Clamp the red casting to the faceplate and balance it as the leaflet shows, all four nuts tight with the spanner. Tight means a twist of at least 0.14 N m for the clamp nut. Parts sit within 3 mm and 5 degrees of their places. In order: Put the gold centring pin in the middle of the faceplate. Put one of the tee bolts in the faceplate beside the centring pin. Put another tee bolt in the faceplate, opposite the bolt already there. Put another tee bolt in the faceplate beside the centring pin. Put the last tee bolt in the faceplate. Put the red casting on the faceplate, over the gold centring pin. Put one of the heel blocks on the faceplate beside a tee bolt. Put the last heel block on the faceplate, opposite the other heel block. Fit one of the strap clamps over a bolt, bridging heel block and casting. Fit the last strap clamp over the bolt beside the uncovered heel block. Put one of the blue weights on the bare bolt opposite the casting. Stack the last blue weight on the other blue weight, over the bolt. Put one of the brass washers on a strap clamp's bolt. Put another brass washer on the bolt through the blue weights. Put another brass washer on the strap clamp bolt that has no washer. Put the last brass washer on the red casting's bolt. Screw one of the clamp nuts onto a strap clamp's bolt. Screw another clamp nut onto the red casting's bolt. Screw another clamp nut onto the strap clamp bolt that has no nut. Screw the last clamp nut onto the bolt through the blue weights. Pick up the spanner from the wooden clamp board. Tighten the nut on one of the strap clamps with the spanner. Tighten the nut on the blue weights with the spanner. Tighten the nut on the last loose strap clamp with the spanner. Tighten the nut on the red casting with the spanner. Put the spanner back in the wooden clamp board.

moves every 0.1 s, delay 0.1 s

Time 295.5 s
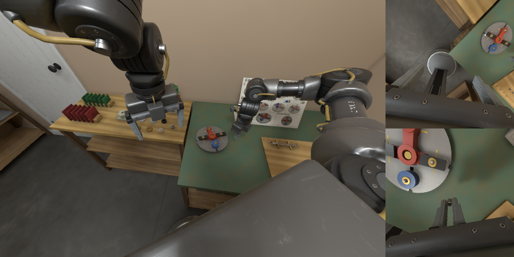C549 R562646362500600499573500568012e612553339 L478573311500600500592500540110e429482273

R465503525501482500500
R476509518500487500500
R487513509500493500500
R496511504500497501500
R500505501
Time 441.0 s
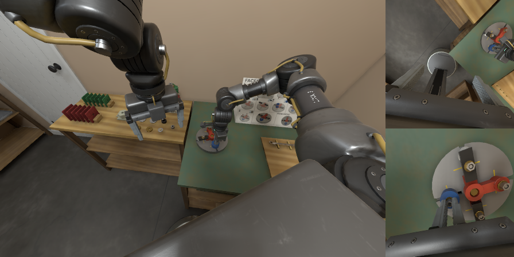C549 R535654356500600500486500599012e586551351 L478573311500600500592500540110e428483274

R499500500500535500500
R500500500500553500500
R500500500500560501500
R500500500500560500500e503505499
R500500500500561500500
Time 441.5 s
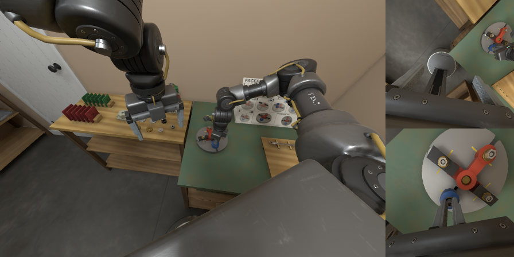C549 R535654357499600500554500584012e587553351 L478573311500600500592500540110e428483274

R500500500500561500500
R500500500500562500500
R500500500500562500500e500503500
R500500500500561499500
R501500500500560499500
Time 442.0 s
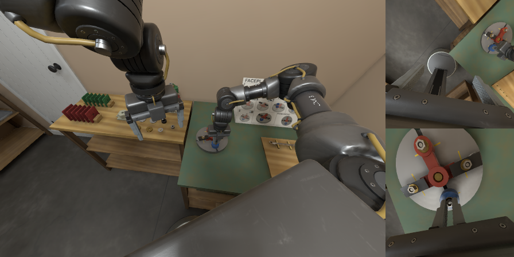C549 R535653357499600500600501495012e588556350 L478573311500600500592500540110e428482274

R501500500500561499500
R501500500500561500500
R501500500500562500500
R501500500500562499500e499503500
R501500500500562499500
